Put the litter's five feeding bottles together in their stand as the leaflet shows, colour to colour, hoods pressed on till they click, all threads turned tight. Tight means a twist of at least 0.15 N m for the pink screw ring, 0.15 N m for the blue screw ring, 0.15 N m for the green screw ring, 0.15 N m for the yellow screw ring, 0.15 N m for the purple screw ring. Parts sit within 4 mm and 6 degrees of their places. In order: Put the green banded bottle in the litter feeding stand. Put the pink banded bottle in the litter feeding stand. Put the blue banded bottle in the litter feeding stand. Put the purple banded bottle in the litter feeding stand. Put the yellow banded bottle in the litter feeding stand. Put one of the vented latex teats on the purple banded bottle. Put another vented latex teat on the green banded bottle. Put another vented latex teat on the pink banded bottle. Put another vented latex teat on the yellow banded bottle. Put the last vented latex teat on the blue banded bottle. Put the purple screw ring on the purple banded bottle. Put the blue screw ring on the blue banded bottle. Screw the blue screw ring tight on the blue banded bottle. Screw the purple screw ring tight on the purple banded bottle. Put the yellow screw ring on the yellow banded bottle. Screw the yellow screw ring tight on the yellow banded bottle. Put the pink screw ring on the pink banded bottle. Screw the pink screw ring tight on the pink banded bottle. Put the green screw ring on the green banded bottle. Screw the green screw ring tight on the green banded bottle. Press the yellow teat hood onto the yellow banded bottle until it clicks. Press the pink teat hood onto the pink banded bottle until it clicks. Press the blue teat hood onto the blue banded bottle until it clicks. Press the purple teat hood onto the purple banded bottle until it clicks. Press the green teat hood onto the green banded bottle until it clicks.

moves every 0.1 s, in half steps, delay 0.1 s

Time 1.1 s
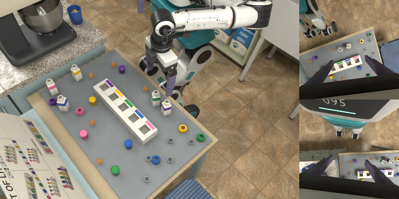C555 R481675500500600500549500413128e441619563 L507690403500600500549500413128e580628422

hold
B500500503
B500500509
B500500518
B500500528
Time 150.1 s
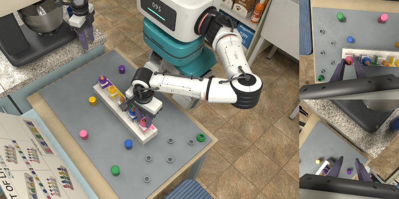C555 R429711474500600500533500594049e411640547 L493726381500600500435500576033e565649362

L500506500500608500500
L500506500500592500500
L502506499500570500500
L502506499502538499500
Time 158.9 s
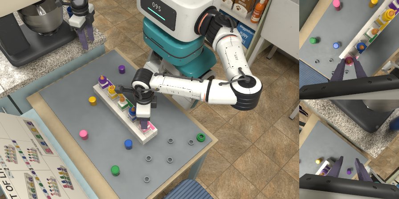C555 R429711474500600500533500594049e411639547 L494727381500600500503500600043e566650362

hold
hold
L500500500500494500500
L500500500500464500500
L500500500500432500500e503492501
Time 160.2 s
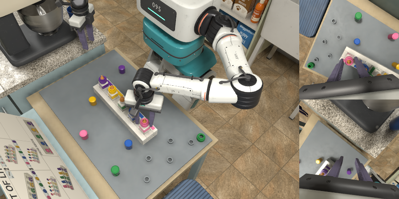C555 R429711474500600500533500594049e411639547 L494727381500600500400500501044e566648362

L500500500500388500500e498496501
L500500500500388500500
L500500500500390500500e496492502
L500500500500390500500
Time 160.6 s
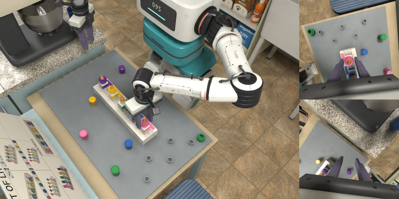C555 R429711474500600500533500594049e411639547 L494727381500600500433500426044e566647363

L500498500500390500500
L500500500502390499500e498494501
L500500500500390500500
L500500500500390500500
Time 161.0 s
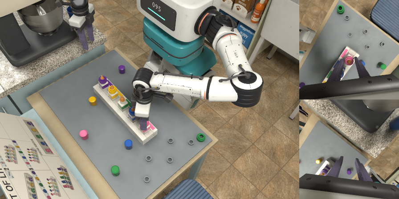C555 R429711474500600500533500594049e411639547 L493727381500600500509500400044e565645363

L500500500500390500500e496494502
L500500500500390500500
L500500500500390500500
L500500500500390500500e496492502
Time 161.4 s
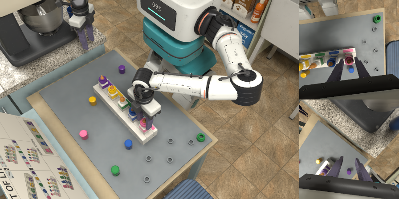C555 R429711474500600500533500594049e411639547 L493727381500600499580500440044e565645363

L500500500500388500500
L500500500500388500500
L500500500500390500500e501492502
L500500500501392502500
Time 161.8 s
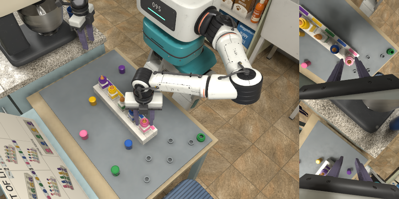C555 R429711474500600500533500594049e411640547 L494727381500600500598500519044e564643363

L500498500500402500500
L500500500500418500500e498494501
L500500500500452500500
L500500500500484500500
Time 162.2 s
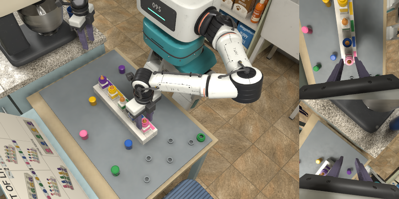C555 R429711474500600500533500594049e411639547 L494727381500600500564500577044e564642363

L500500500
hold
L500500500500500500460
L500500500500500500460
L500500500500500500460
hold
